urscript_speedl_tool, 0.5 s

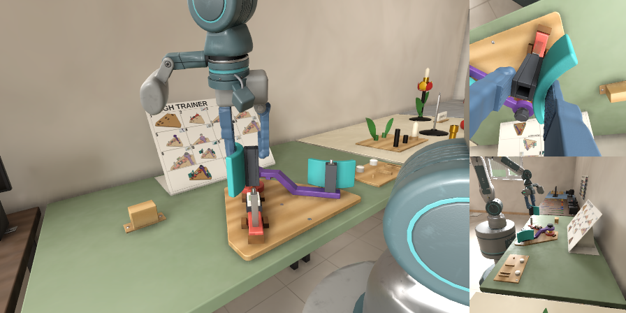R -8 130 448, 0 96 28, -100 -1 3, 42. Base. Camera 321, -2 29 96, 100 7 0

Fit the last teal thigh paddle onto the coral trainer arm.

speedl(in_tool([0.011, -0.003, 0.042, 0.00, 0.00, -0.01]), a=5)
rq_move(162)
set_base([0.000, 0.000, 0.000])
